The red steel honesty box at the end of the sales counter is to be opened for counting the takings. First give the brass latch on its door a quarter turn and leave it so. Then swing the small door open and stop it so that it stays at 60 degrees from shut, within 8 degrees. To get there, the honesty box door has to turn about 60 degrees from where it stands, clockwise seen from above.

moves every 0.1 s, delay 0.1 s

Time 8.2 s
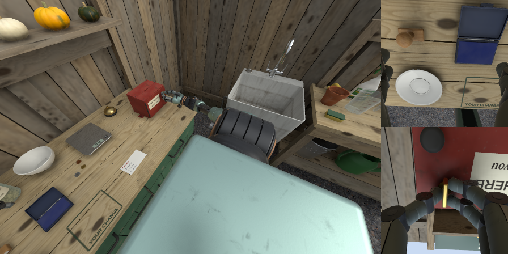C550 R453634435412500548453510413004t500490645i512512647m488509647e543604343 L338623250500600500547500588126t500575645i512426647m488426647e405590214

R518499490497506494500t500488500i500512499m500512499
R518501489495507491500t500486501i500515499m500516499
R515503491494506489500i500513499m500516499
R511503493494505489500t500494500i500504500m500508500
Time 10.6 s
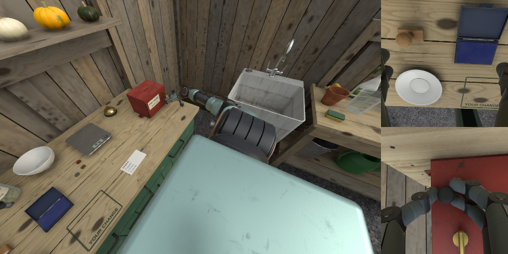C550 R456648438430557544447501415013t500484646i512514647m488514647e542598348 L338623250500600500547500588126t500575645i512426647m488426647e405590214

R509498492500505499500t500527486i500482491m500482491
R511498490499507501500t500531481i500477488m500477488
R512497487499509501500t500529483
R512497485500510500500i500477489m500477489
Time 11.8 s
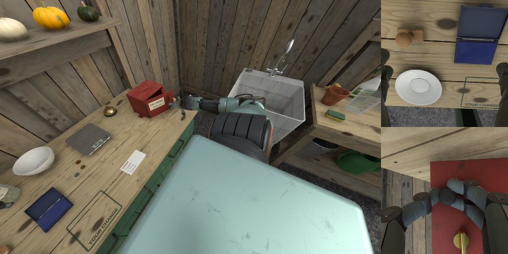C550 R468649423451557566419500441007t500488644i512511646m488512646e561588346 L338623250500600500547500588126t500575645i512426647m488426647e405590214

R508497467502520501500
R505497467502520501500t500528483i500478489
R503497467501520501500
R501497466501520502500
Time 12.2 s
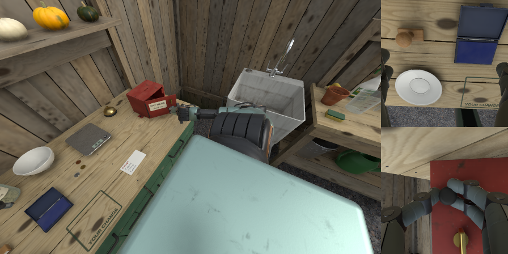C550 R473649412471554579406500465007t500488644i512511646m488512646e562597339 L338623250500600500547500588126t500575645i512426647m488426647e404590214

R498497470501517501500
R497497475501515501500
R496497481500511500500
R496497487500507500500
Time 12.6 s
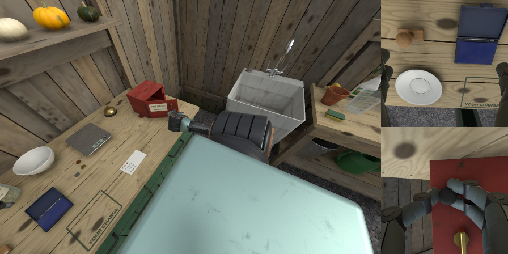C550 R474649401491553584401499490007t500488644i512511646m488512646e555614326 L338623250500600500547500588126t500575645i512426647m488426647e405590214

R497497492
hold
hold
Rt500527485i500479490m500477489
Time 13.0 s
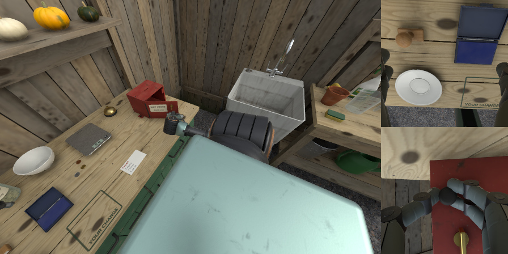C550 R474649398497553585400499497007t500488644i512511646m488512646e551619321 L338623250500600500547500588126t500575645i512426647m488426647e405590214

Rt500514494i500490496m500489496
Rt500499500i500500501m500500501
Rt500498500i500501500m500501500
Rt500498499i500503499m500502499
Rt500498499i500503499m500504499
Rt500497500i500506500m500506500
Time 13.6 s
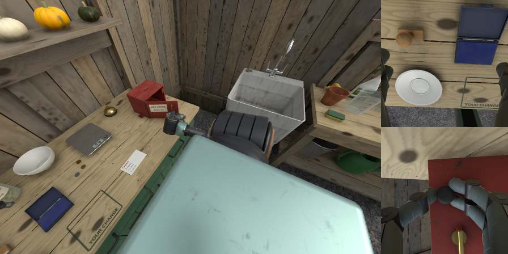C550 R474648398496553585400499496014t500483645i512514646m488514646e551619321 L338623250500600500547500588126t500575645i512426647m488426647e405590214

Rt500496500i500506500
Rt500497501i500504501m500502501
R501498497500501500500t500494500i500506500m500506500
R501495494500501499500t500498500i500502500m500502500
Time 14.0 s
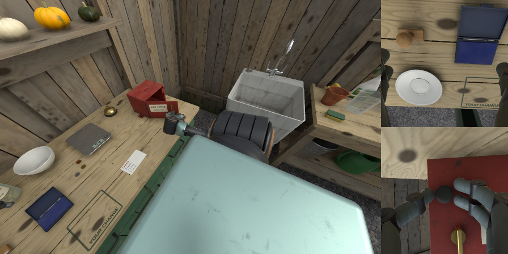C550 R473648398496553585400499496024t500479645i512520646m488520647e551619322 L338623250500600500547500588126t500575645i512426647m488426647e405590215

R501488485501501499500t500493500i500508500m500508500
R502481475502501500500t500498500i500502500m500502500
R502476468503501500500t500492500i500509500m500509500
R502474467t500497500i500502500m500503500
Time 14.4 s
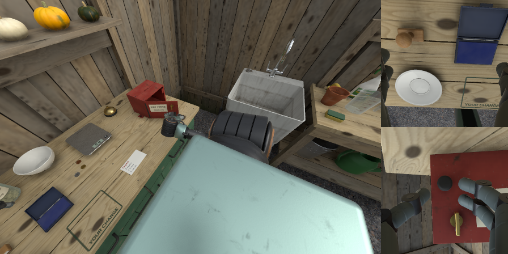C550 R474643391498552586400500497035t500473645i512525646m488525647e551620318 L339623250500600500547500588126t500575645i512426647m488426647e405590214

R501476471501500501500t500491500i500509500m500509500
R501482477
R501489486
hold
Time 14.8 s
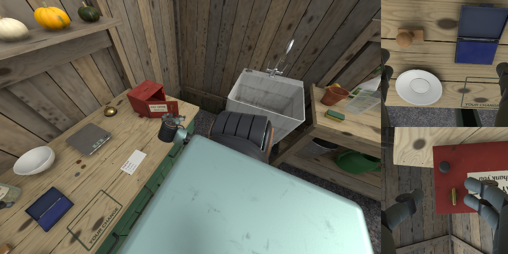C550 R474634380497551586400499498051t500465645i512533646m488533647e551624310 L338623250500600500547500588126t500575645i512426647m488426647e405590215

R501498499
hold
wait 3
R500500500
hold
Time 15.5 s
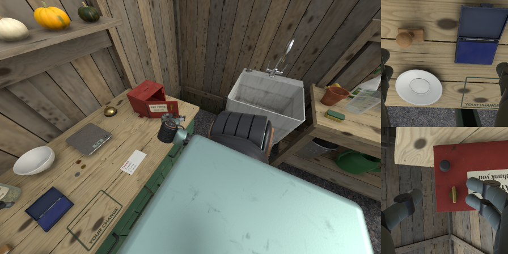C550 R474634379497551586400499498054t500464645i512535646m488535647e550624309 L338623250500600500547500588126t500575645i512426647m488426647e405590215

hold
hold
hold
hold
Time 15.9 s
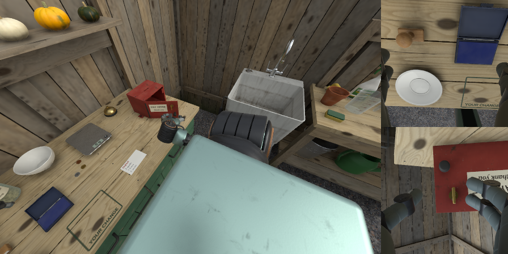C550 R474634380498551586400499498054t500464645i512535646m488535647e550625309 L338623250500600500547500588126t500575645i512426647m488426647e405590215

hold
hold
hold
hold
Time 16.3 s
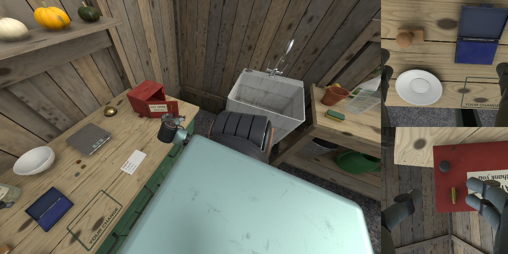C550 R474634380497551586400499498054t500464645i512535646m488535647e550625309 L338623250500600500547500588126t500575645i512426647m488426647e405590215

done
